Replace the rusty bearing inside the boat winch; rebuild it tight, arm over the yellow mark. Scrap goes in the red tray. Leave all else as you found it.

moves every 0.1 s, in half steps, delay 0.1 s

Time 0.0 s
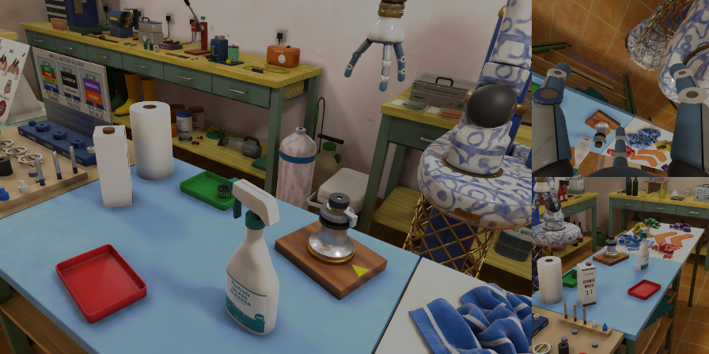C528 R575553501501600500582500442142t500418647i571541647m429541647e655481505

hold
B501498500
B504491500
B508482500
B512473500
B515465500
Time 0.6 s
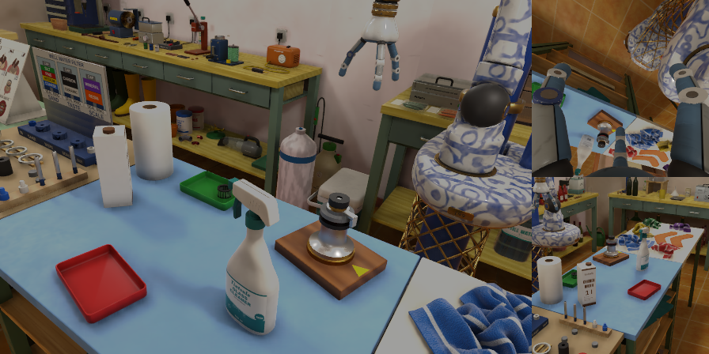C528 R567553503500600500582500442142t500418647i571541647m429541647e648481506

B518458501
B521451501
B523446500
B525441500
B526438501
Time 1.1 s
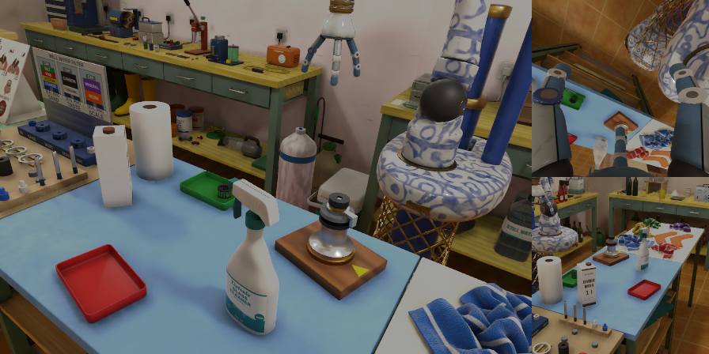C528 R539553508500600500582500442142t500418647i571541647m429541647e619481512

B527437501
B528436500
B527437500
B526439501
B525442501
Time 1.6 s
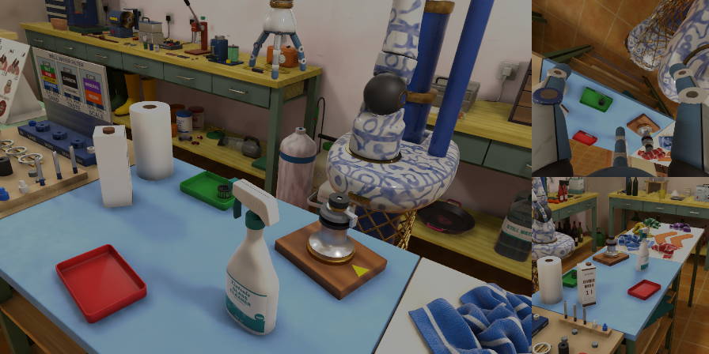C528 R502553516501600500582500443142t500418647i571541647m429541647e583481520

B523447500
B520453500
B517460501
B514467501
B511475500
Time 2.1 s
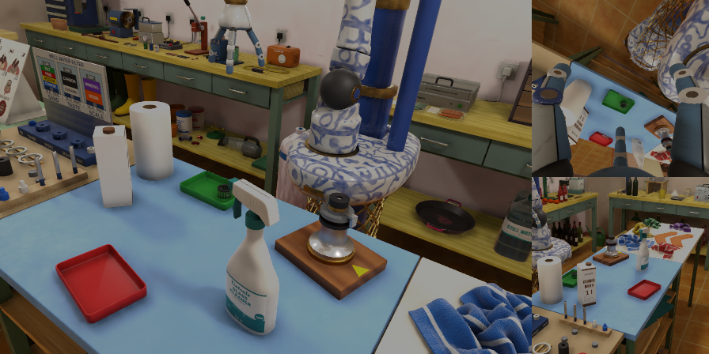C528 R476553520501600500582500443142t500418647i571541647m429541647e557481525

B507484500
hold
hold
hold
hold
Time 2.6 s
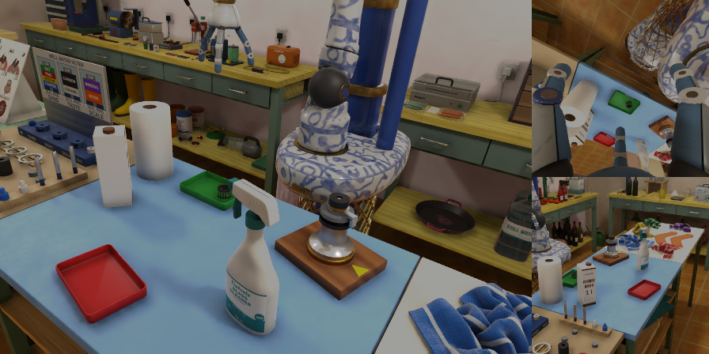C528 R473553521501600500582500443142t500418647i571541647m429541647e553481526

hold
hold
hold
R498500495
R493498483502504501500
R487496464502510501500
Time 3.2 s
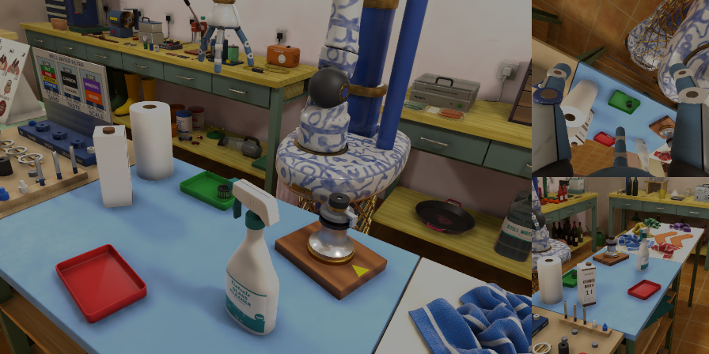C528 R472553520500600500582500443142t500418647i571541647m429541647e553481525

R483496441503516504500
R483496421504520505500
R484496401503522506500e475496480
R487498380502526505500e471496473
R497500360501530507500e469496464
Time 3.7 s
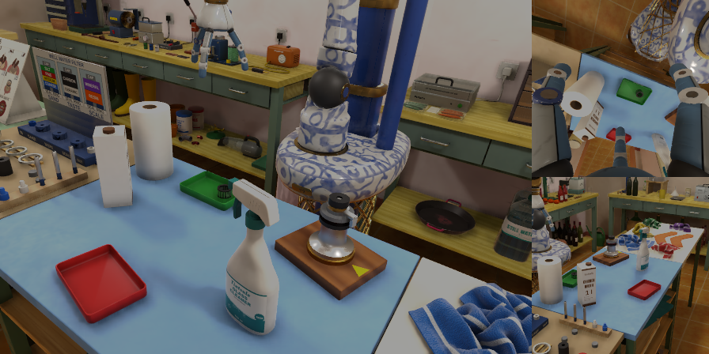C528 R467552497497600505569506428142t500418647i571541647m429541647e546480519

R512506344498534508500
R531510333496536507500
R550514328494536506500
R572518325491538504500
R595524333490538502500
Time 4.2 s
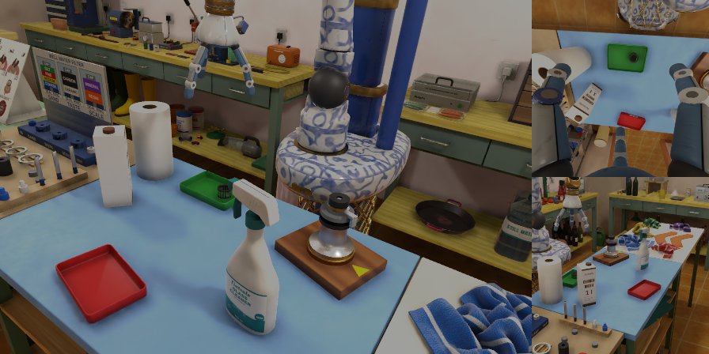C528 R476555452492599505540508409142t500418647i571541647m429541647e540480504

R613528345489536499500
R628530357490536497500
R637530378491534495500
R639530399492532494500
R635528420493528492500
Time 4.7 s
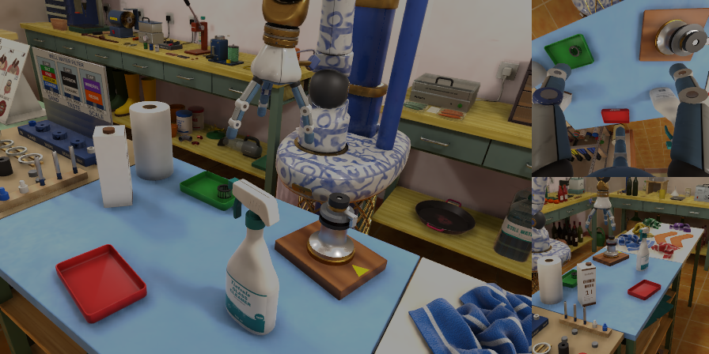C528 R510563416494600502509502400142t500418647i571541647m429541647e540482490

R625524439496526491500
R609520456497522492500
R588516470497516494500
R562512481498512495500
R537508490500508496500
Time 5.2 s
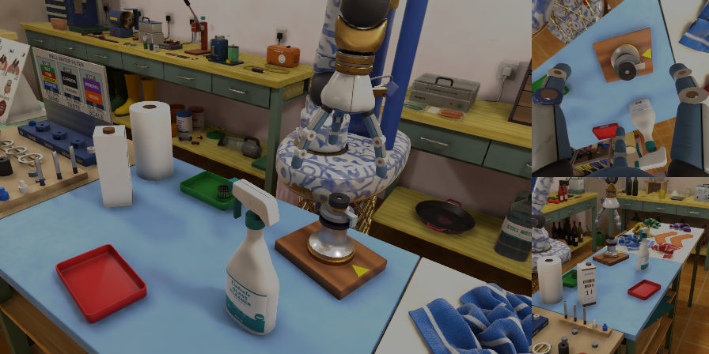C528 R536568404499600500490500400142t500418647i571541647m429541647e544484482

hold
R503500499
hold
hold
R499500502498514499500t500505500i496498500m504498500
R499502502498534499500t500510500i491495500m509495500
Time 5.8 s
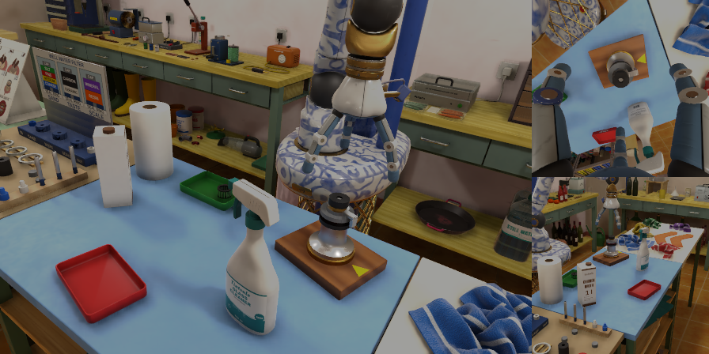C528 R538569404500600500488500401142t500418647i571541647m429541647e544484482

R498506499498562499500t500512500i490494500m510494500
R499510497500586500500t500510500i491495500m509495500
R498512499501600498500t500507500i491495500m509495500
R498514499501608498500t500505500i491495500m509495500
R500514500501610498500t500505500i491495500m509495500
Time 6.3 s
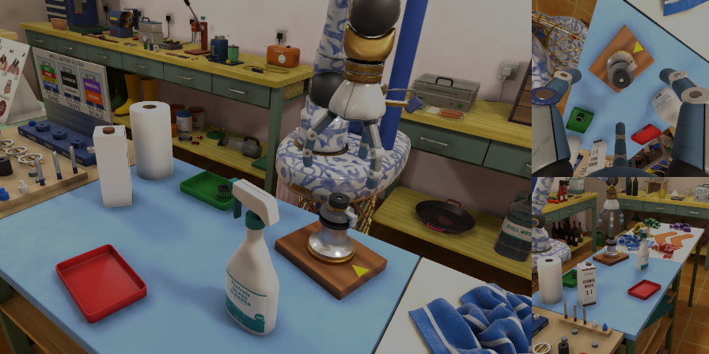C528 R537571404500600499426500433115t500434647i556533647m444533647e545484481

R500512500500610500500t500506500i491495500m509495500
R498512499500610500500t500507500i491494500m509494500
R498514499501610498500t500508500i491494500m509494500
R498514499501610498500t500508500i490494500m510494500
R500512500501610498500t500508500i490494500m510494500
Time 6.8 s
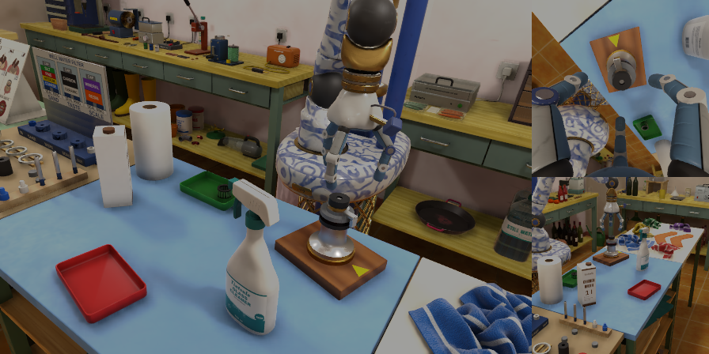C528 R537575403500600500404501529088t500444647i543525647m457525647e547485480

R500512500500610500500t500508500i496498500m504498500
R498512499500610500500t500508500i495498500m505498500
R498512499501606498500t500510500
R498512499501596498500t500503499i492496498m508496498
R500508500502574501500t500515497i479488493m521488493
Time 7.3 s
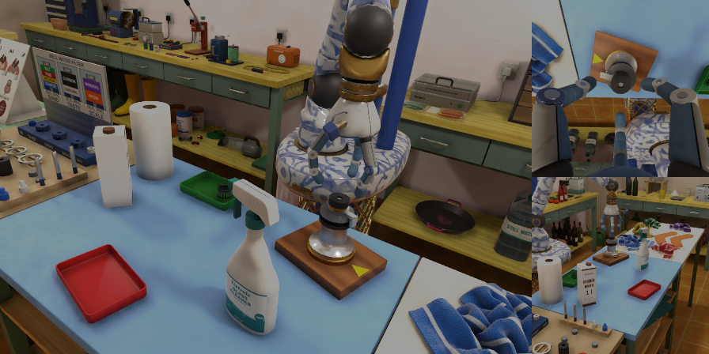C528 R537578403501600499473501596067t500457647i535520647m465520647e549486478

R500504500500546500500t500503500i501500500m499500500
R500502500500522500500i506503501m494503501
Ri511506503m489506503
hold
R500500500500500500500
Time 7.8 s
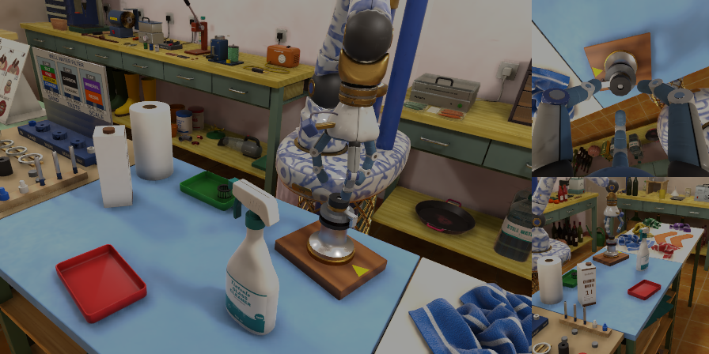C528 R537580403500600500503500600061t500461647i533519646m467519646e550486478

hold
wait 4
R498508499500504500500t500505500i496497500m504498500
R497518501500508500500
R498526499500508500500t500506500i496497500m504498500
R500530500500506500500t500505500i496498500m504497500
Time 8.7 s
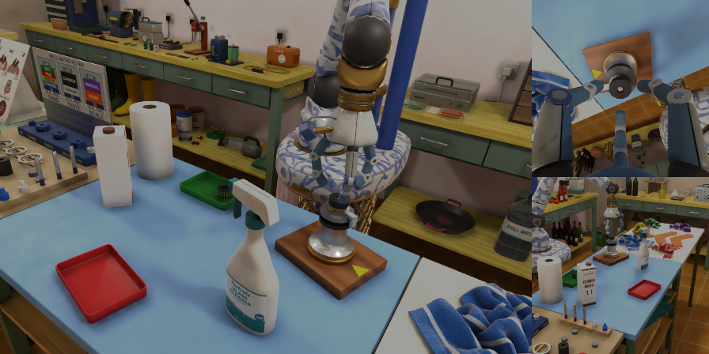C528 R537583403500600500508500600054t500465647i530517647m470518647e550487476

R500528500t500505499i495497499m505497499
R500520500t500513496i484491494m516491494
R500512500t500503499i497499499m503498499
Rt500497501i502502501m498501501
Ri506504503m494503503
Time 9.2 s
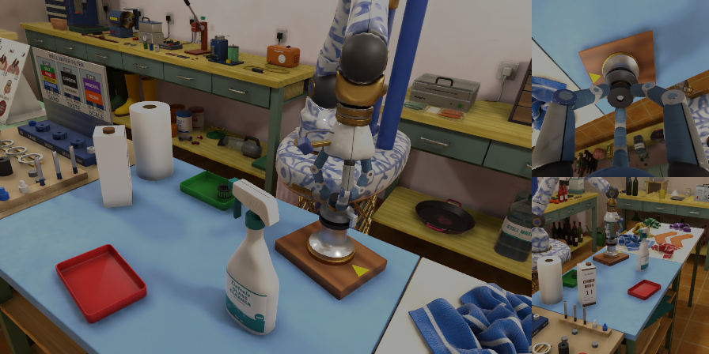C528 R537588403500600500509500600036t500474645i523513644m477513644e551487474

hold
Rt500502501i499499501m501500501
R499498502t500505500i496497500m505498500
Rt500505500i495497500m505497500
Rt500506500i495497500m505497500
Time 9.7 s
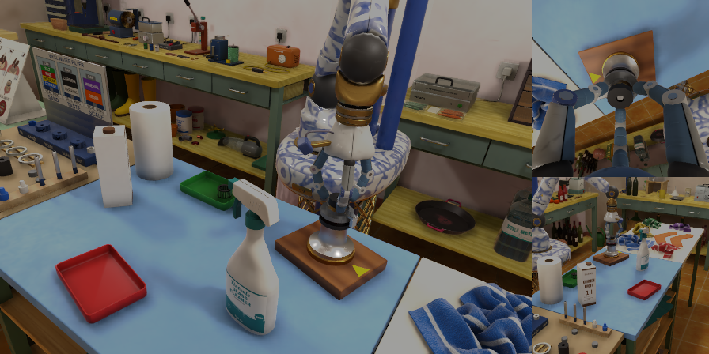C528 R537588403500600500509500600039t500473647i524514647m477514647e551487474

R500500500500498500500t500505500i495497500m505497500
R500500500500496500500t500500499i495497500m501499500
R500500500500490500500t500507497i491495496m509495496
R500500500500454500500t500521490i476486485m525486485
R500500500500416500500t500532483i465479473m537479473
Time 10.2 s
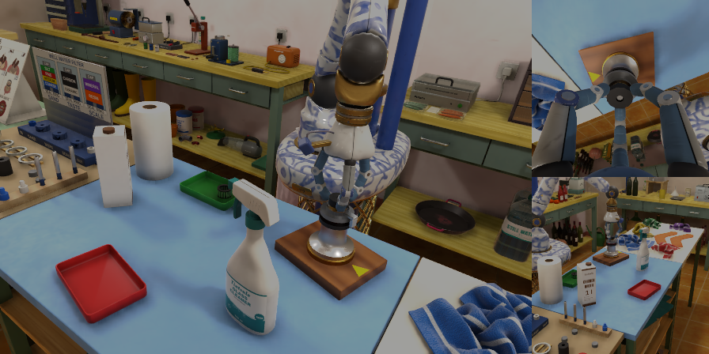C528 R537588403500600500493500600033t500475646i519513647m478511647e550487474

R500498500500398500500t500527486i470480478m534483478
R502498501500396500500t500529484i468478475m536482474
R500498500497394501500t500532481i464477471m539480470
R500498500497394501500t500533480i462476468m539478468
R499498502500394500500
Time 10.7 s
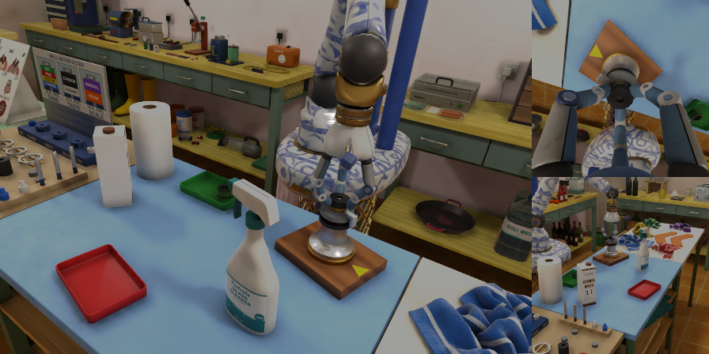C528 R537588403500600499420500559031t500477646i520512646m480512646e547487474

R499498502500394500500m539478469
R500498500500394500500
R499496502499396502500
R499496502497396501500
R499498502498394499500
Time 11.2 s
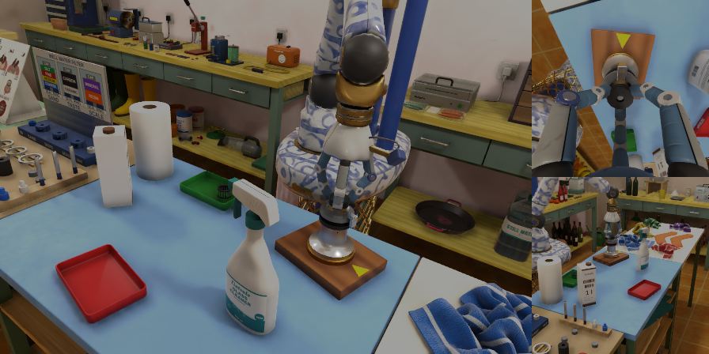C528 R537588403500600500406500466031t500477646i520512646m480512646e544487475

R499496502500394500500
R500496500500394500500
R500496500500396500500
R499496502499396502500
R499496502497394501500
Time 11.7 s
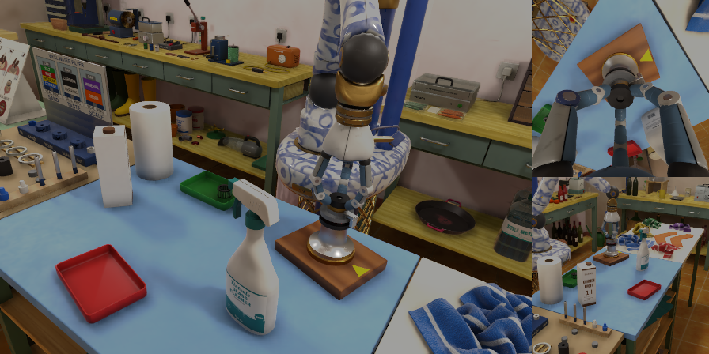C528 R537588403500600500475500403031t500477646i520512646m480512646e540487475

R499496502498394499500e495500502
R500496500500396500500
R500496500499396502500
R500496500500394500500
R500496500500394500500
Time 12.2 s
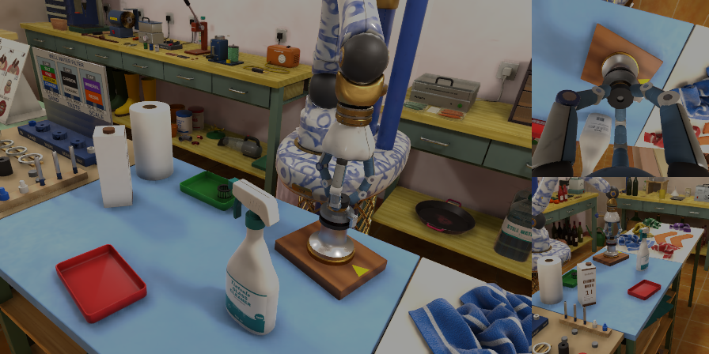C528 R537588403500600500567500426031t500477646i520512646m480512646e538487475

R500496500498394499500
R499496502497394501500
R500496500497394501500
R500496500500396500500
R500496500500396500500
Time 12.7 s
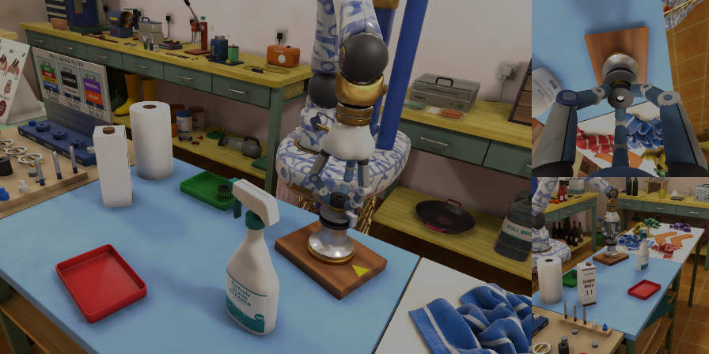C528 R537588403500600500597500524031t500477646i520512646m480512646e533488475

R500496500497394501500
R502496501497394501500
R502496501500396500500
R500496500500396500500
R500496500498402499500
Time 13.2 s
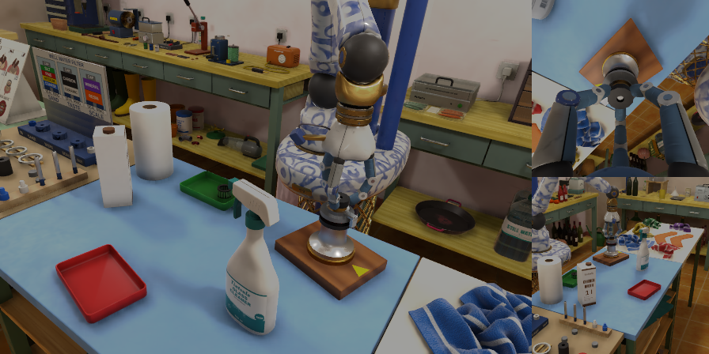C528 R537588403500600500543500590031t500477646i520512646m480512646e530488475

R501496503498438499500
R501496503500476500500
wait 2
Rt500525487i470480478m531482479
R500496500500502500500t500509497i488492495m512493495
R500496500500504500500t500499500i500500501m500500501
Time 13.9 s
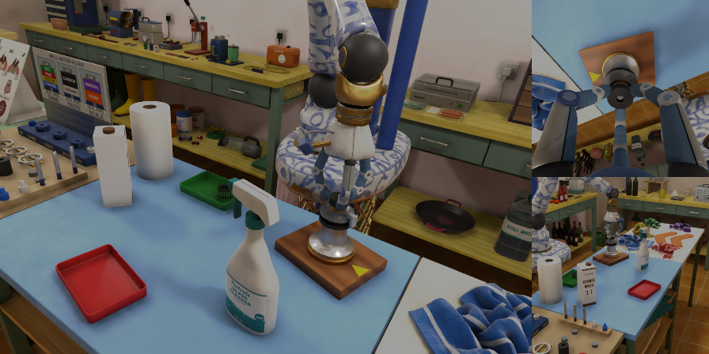C528 R537588403500600500506500600031t500477646i520512646m480512646e527489475

R500496500500510500500t500499500i501501500m499500500
R500498500500546500500t500499499i501501499m499501499
R500500500500584500500t500499499i501501499m499501499
R499500502501602498500t500495499i504503499m496502499
R499498502501606498500t500494501i505503500m494502500
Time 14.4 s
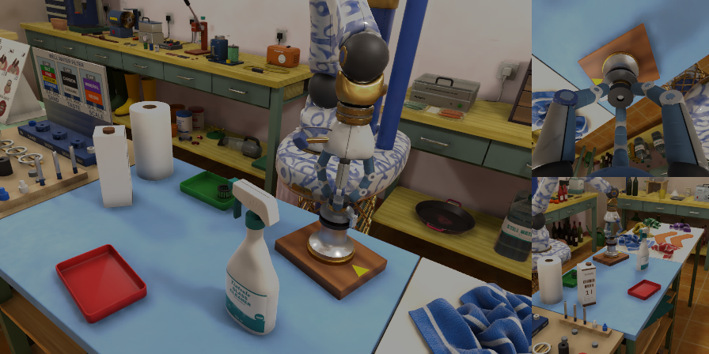C528 R537587403500600500539500592037t500474646i523513647m478514646e529489475

R500500500500606500500t500495501m495501500
R502500501500604500500t500499501i502501500m498501500
R500500500503604499500
R500498500503606499500
R500500500500606500500
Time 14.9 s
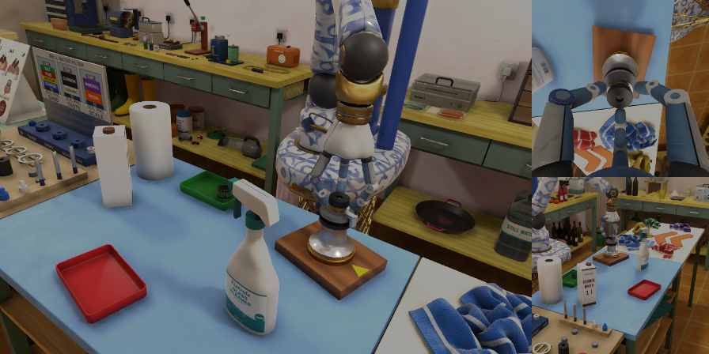C528 R537587403500600500598500519047t500469647i527516646m473516646e534488476

R500500500500606500500
R498500499501606498500
R500500500501604498500
R500498500502604501500
R500500500503606499500
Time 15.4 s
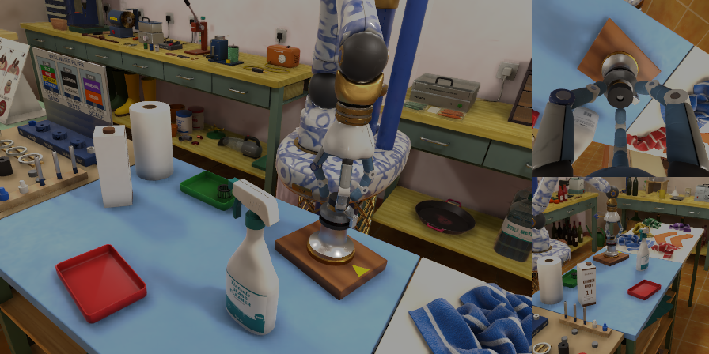C528 R537587403500600500570499429047t500469647i527516646m473516646e537487475

R500500500501606498500
R500500500500604500500
R500498500500606500500
R500500500500606500500
R499500502501606498500
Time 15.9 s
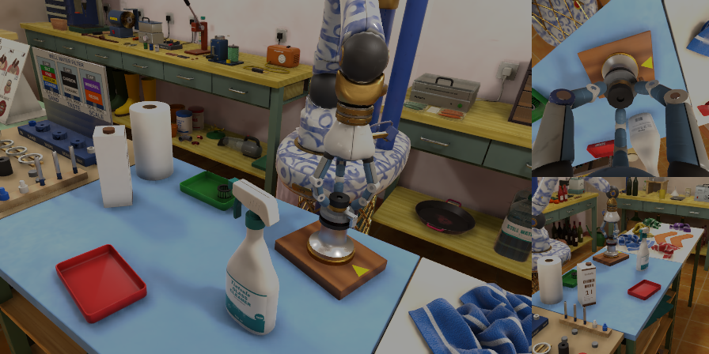C528 R537587403500600500470500405047t500469647i527516646m473516646e541487475

R499500502501604498500
R500498500500604500500
R500498500502606501500
R500500500503606499500
R500500500500606500500
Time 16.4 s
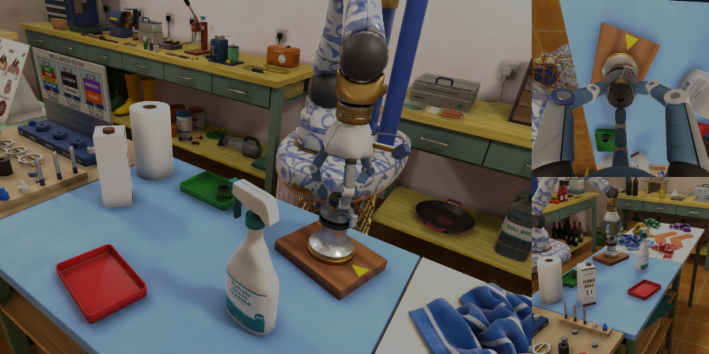C528 R537587403500600500404500472047t500469647i527516646m473516646e544487475

R500500500500606500500
R500500500500606500500
R500500500500604500500
R500500500500604500500
R499500502501606498500
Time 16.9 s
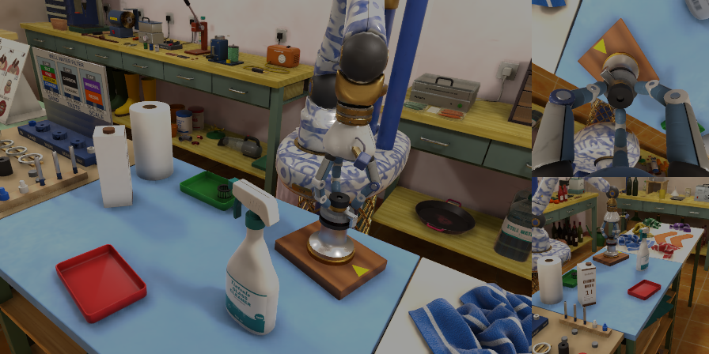C528 R537587403500600500423500564047t500469647i527516646m473516646e548487475

R500500500501606498500
R500500500502606501500
R500500500502598501500
R500500500500562500500
hold
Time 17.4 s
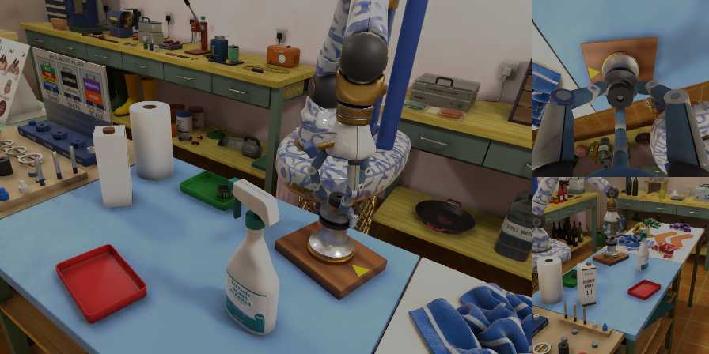C528 R537587403500600500505500600047t500469647i527516646m473516646e551487474

hold
hold
Rt500505500i496498500m503498500
hold
Rt500505500i496498500m503498500
R499498502500498500500t500505500i496498500m503498500
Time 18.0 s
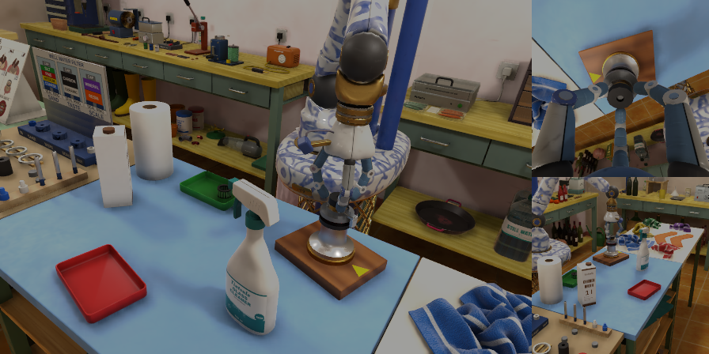C528 R537587403500600500509500600040t500473647i524514646m475515646e551487474

R499498502500496500500t500500499i496498500m503498500
R500500500500488500500t500500499i496498500m503498500
R500500500500454500500t500502499i500499500m499500500
R500500500500418500500t500516495i485490493m515492494
R500500500500400500500t500528487i470482480m530484481
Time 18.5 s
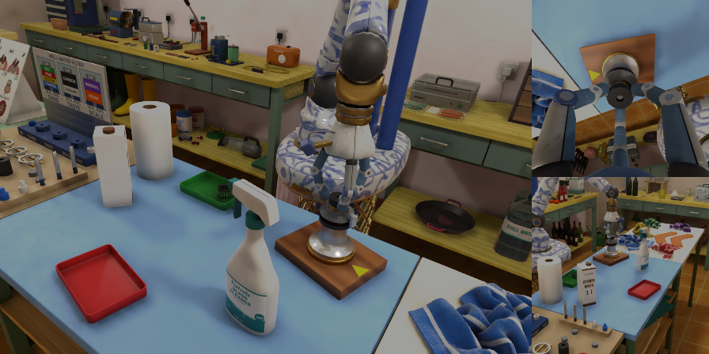C528 R537587403500600500485500599037t500473646i522513647m477513646e550487474

R500500500499394502500t500535480i461476468m539478470
R499498502497394501500
R499498502500394500500
R499498502500394500500
R500498500500394500500m535478472
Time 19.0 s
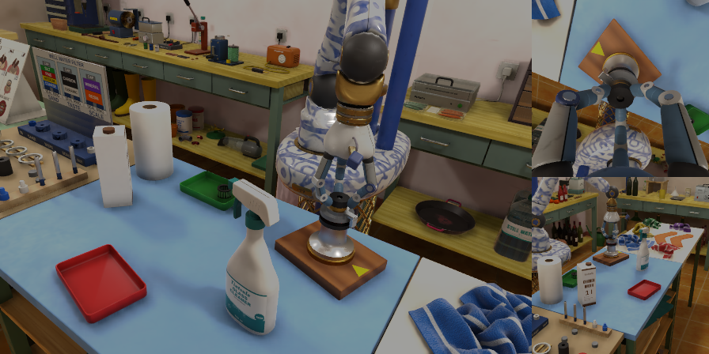C528 R537588403500600500409500542032t500476646i521512646m480513645e546487475

R500498500500396500500
R500498500500396500500
R500496500498394499500
R500496500498394499500
R500498500497394501500
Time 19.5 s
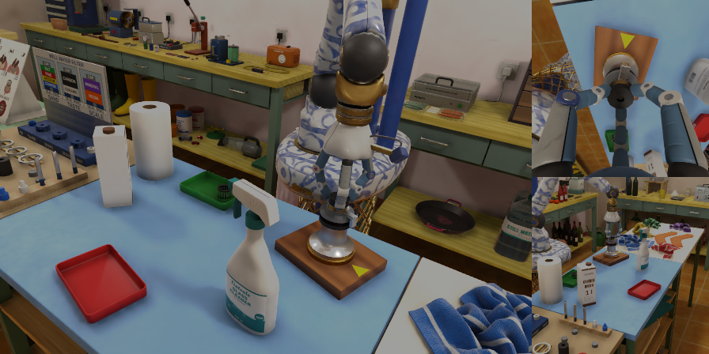C528 R537587403501600500414501448032t500476646i521512646m480513645e543487475

R500498500499394502500
R500496500500396500500
R500496500500396500500
R500496500498394499500
R500496500497394501500
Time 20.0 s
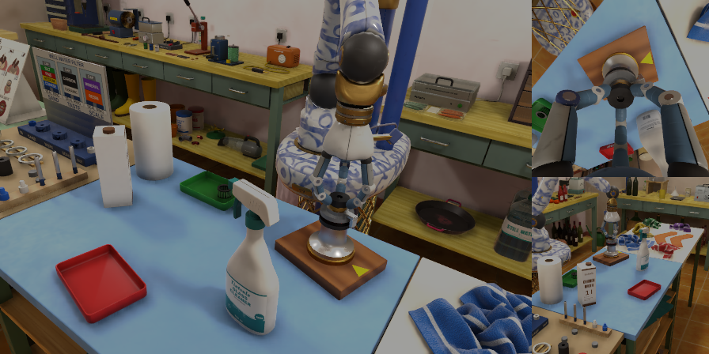C528 R537587403500600500495500400032t500476646i521512646m480513645e539487475

R502496501499394502500
R502496501500394500500
R500496500500396500500e495500502
R499496502498396499500
R501496503498394499500
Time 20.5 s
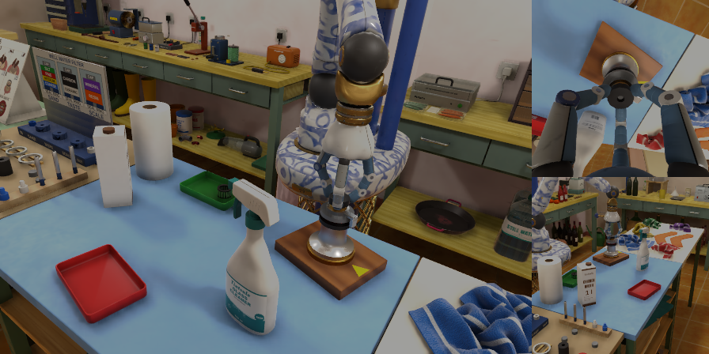C528 R537587403500600500574500433032t500477646i521512646m480513645e537487475

R501496503500394500500
R502496501499394502500
R501496503498396499500
R499496502498396499500
R499496502500394500500
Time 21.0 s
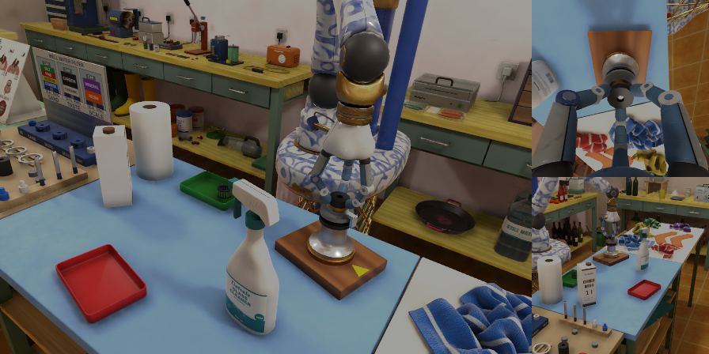C528 R537587403500600500594500533032t500476646i521512646m480512645e533488476

R501496503499394502500
R501496503500394500500
R499496502500396500500
R499496502498402499500
R499496502498438499500t500532481i461478469m535477471
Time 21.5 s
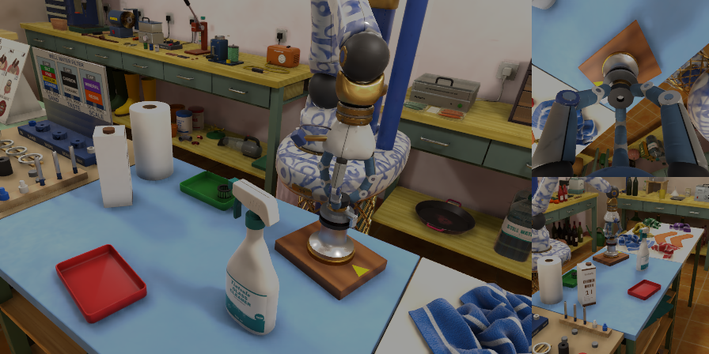C528 R537587403500600500525500597032t500476646i521512646m480512645e528489476

R499496502500478500500
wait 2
Rt500518493i478487488m520487489
Rt500501500i499500500m501500500
R499496502500502500500t500499500i501500500m499500500
R500498500500510500500t500499500i501501500m499500500
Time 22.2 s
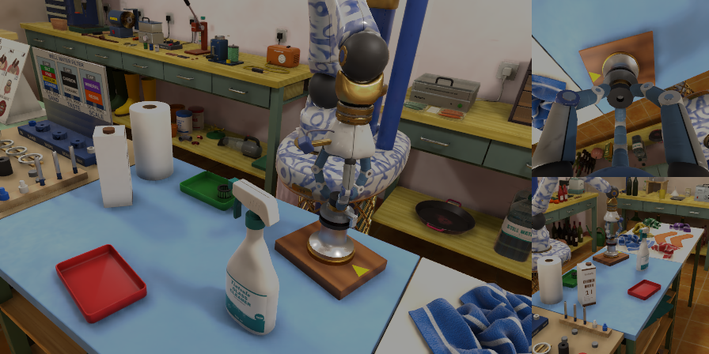C528 R537587403500600500507500600033t500475647i521512646m479512646e527489476

R500498500500546500500t500499499i501501499m499500499
R500498500501582498500t500498499i501501499m499501499
R500500500501602498500t500497499i502502499m497501499
R500500500500606500500i502501500m498501500
R500500500502606501500t500499500
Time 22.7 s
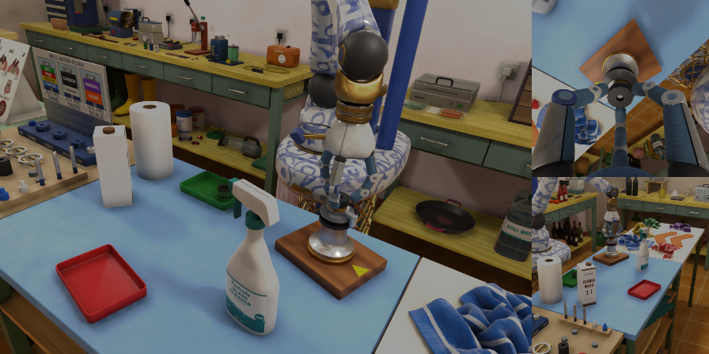C528 R537587403501600500556500583039t500472646i524514646m476514645e530488476

R502500501503606499500t500499501i502501501m499501501
R500500500501604498500t500499501m498501501
R500498500500604500500i502501501
R500500500500606500500t500499500
R500500500501606498500
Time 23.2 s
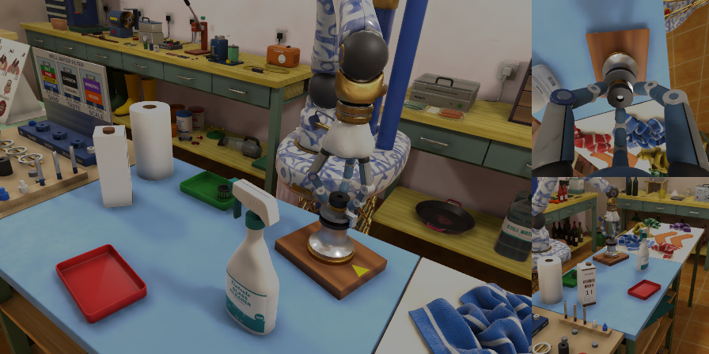C528 R537587403500600500599500490045t500470647i526515647m474515646e535487476

R499500502501606498500
R500500500502604501500
R500500500502604501500
R500500500501606498500
R500498500501606498500
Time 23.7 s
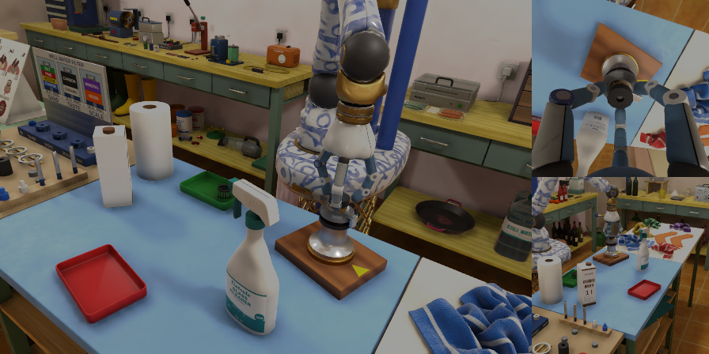C528 R537587403500600500547500412046t500469646i526515647m474515646e539487475

R500498500500604500500
R500500500500606500500
R500500500500606500500
R500500500501604498500
R500500500501604498500
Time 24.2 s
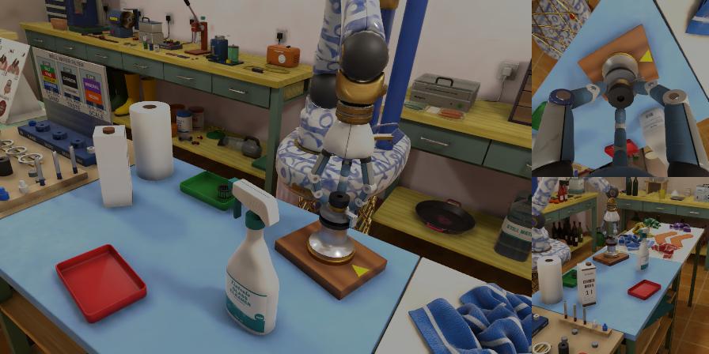C528 R537587403500600500452500412046t500469646i526515647m474515646e542487475

R497500501500606500500
R500500500500606500500
R500498500501604498500
R500498500501606498500
R499500502502606501500
